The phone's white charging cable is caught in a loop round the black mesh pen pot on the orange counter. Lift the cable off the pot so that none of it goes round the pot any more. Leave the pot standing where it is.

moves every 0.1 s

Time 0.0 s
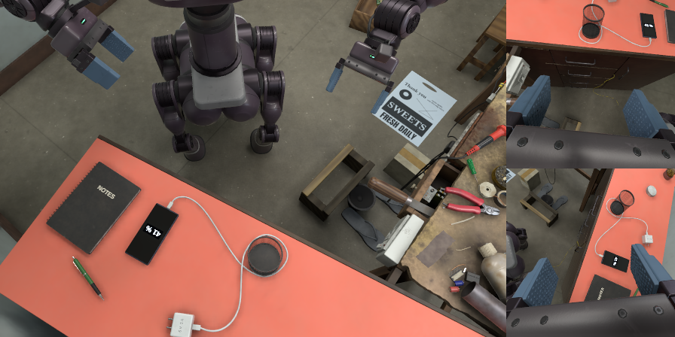C568 R436646362566568470499460408094e325606409 L551669358458560432416502554094e618616458

hold
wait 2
L501499500500500501500
L501499499499500501500
L502498499499500502500
L502497499499500502500
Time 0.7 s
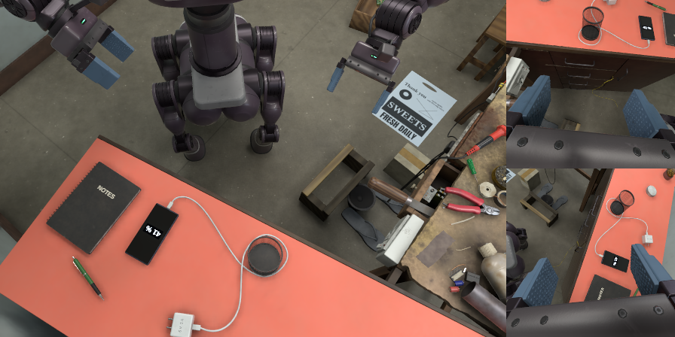C568 R436646362566568470499460408094e325606409 L551668358457558431416501554094e618616458

L503497498498500503500
L503497498497499504500e501506504
L504496498497499504500
L504495497497500504500e502509505
L505495497497500505500
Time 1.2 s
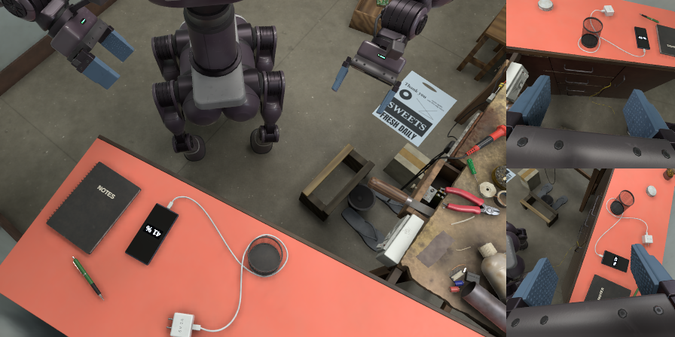C568 R436646362566568470499460408094e325606409 L553666357454553429415498553094e618619461

L506493496496499506500
L507494496496498506500e501508506
L506493495495498507500e502511506
L507492494494498508500e502513506
L509491494494498508500e502512507
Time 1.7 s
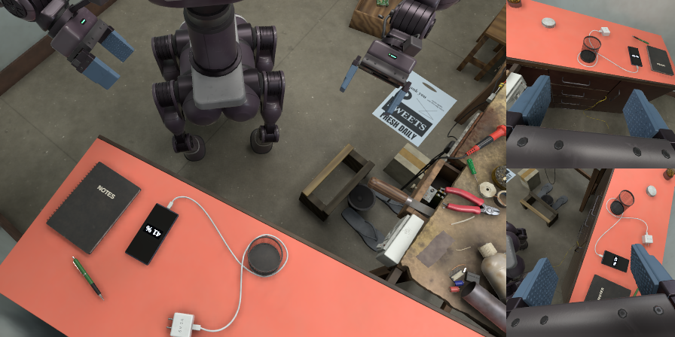C568 R436646362566568470499460408094e325606409 L557662354450539423414492551094e619623464

L509492493494497508500e503514504
L510492491493497508500e502515504
L511491491492496509500e503515504
L512492491492495510500e503517504
Re500499500 L512492490491495510500e502520502
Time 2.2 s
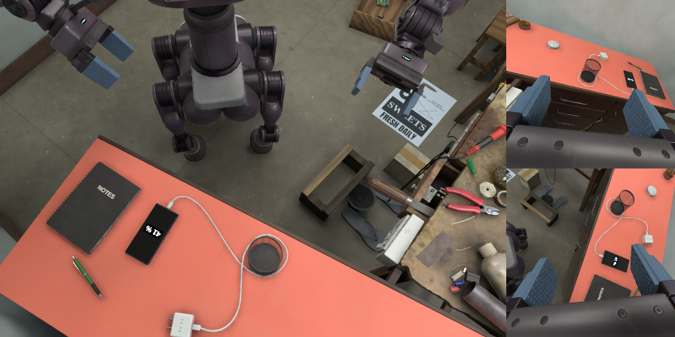C568 R435646362566568470499460408094e325607409 L562658349451521415413484546094e620631466

L513493489491494510500e502522499
L514493489492494510500e502521499
L514497488493493510500e502522496
Re500501499 L514498485492492510500e501523494
L514499485493491510500e500524492
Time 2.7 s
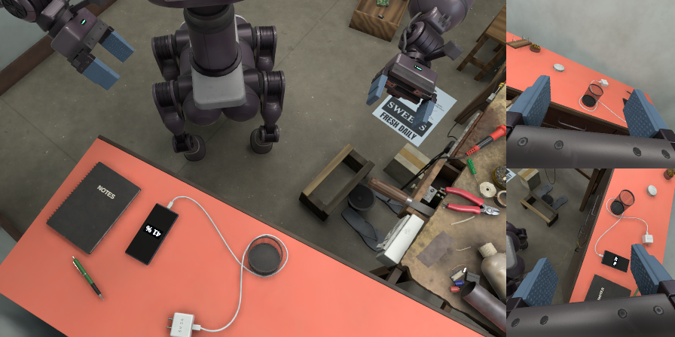C568 R436646362566568470499460408094e325607409 L569656342460500408411474538094e621643465

L513499485494491510500e500524491
L513503484495491510500e500523489
L511506482495491509500e499523485
L510509481496491509500e498524483
L507510480498490509500e498523481
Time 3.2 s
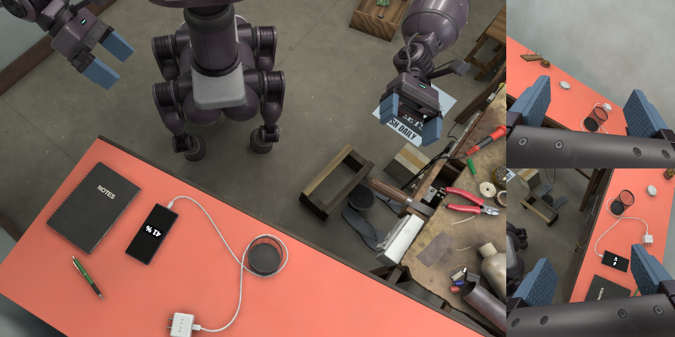C568 R436646362566568470499460408094e325606409 L575658333477486404411462527094e621655458

L504512480500490508500e497521479
L502516479501491507500e496520477
L499518478502492506500e496518476
L495519478504492506500e495517473
L491520477506492505500e494515471
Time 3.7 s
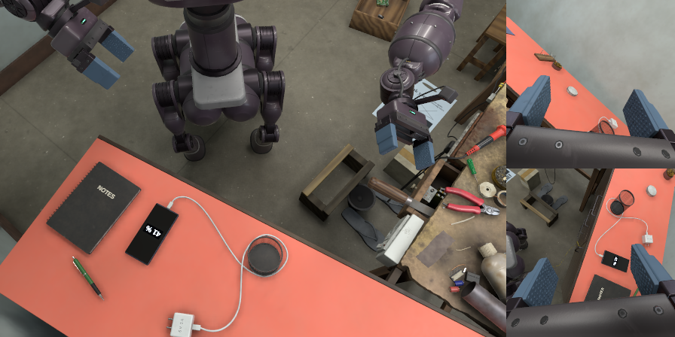C568 R436646362566568470499460408094e325606409 L575667322494488401414450511094e619666446

L488520477507493504500e493513470
L485521478507495502500
L482522479508496501500
L479523479510496500500
L476522480511497499500
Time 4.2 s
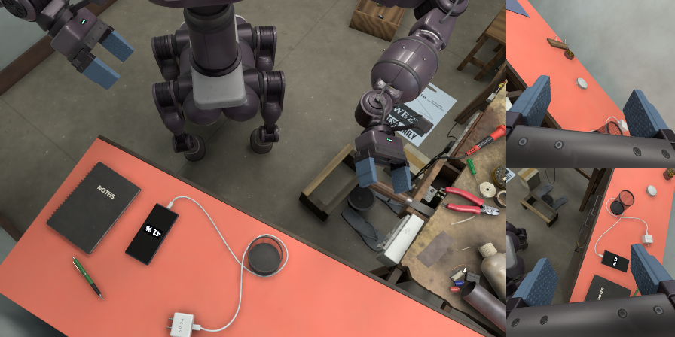C568 R436646362566568470499460408094e325606409 L566678310504503400415448495094e614672430

L474521482511498498500
L473520484511499497500
L473519486511500496500e489499469
L472518487511500495500e489495469
L472517489511501494500e488494470
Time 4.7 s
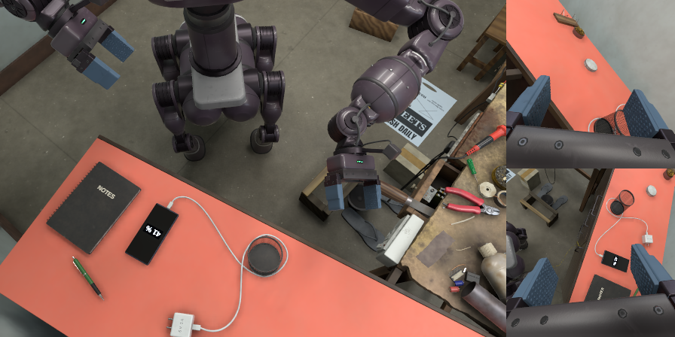C568 R436646362566568470499460408094e325606409 L552688303506522403411456485094e608672413

L473515491511501494500e488494472
L474514493511502493500e488493473
L475513494511502492500e488492474
L477512495510502492500e488491476
L479510497510503492500e488491478
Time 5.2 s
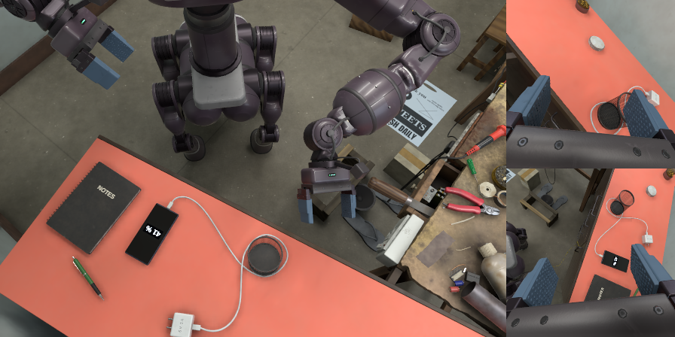C568 R436646362566568470499460408094e325606409 L539695299507539408406472481094e602669399

L481509498509503492500e489490479
L482508498508503492500e489490480
L484508499508502492500e489491482
L486505499507502493500e490490484
L488505501507502493500e491491486
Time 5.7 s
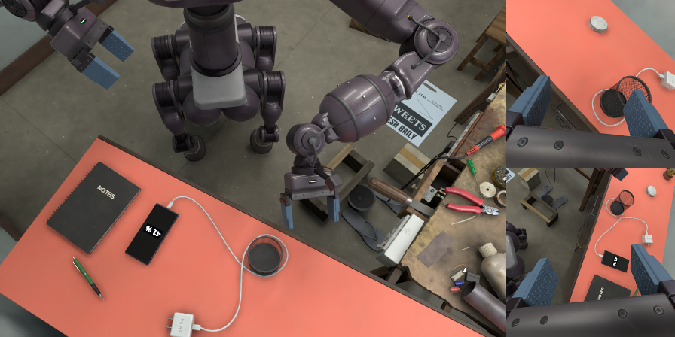C568 R436646362566568470499460408094e325606409 L531699299509549414403486482094e596664389

L490505500506502494500e492492488
L491504500505502494500e493492490
L493502500504502495500e494493491
L494502501504501496500e495494493
L496502501503501496500e496495494
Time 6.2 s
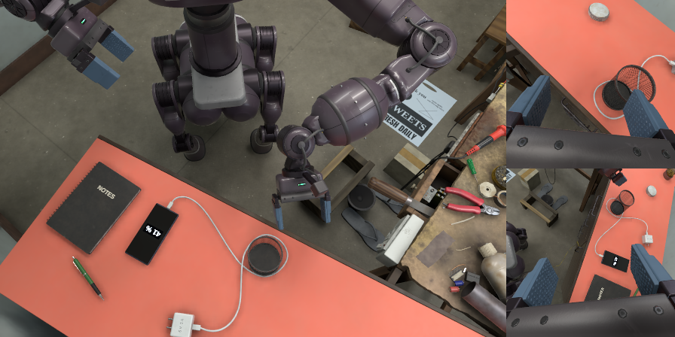C568 R436646362566568470499460408094e325606409 L526701299512556418401498485094e593660384

L496501500502501497500e497496495
hold
L499501500501500499500
hold
hold
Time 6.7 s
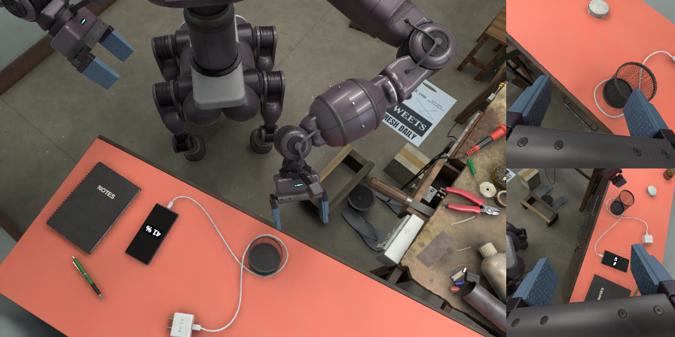C568 R436646362566568470499460408094e325607409 L525701299513557419401502486094e592659382

L500503500500500500460
L500508500500500500460
L500516500500500500460
L501522499
L500527499500501501460
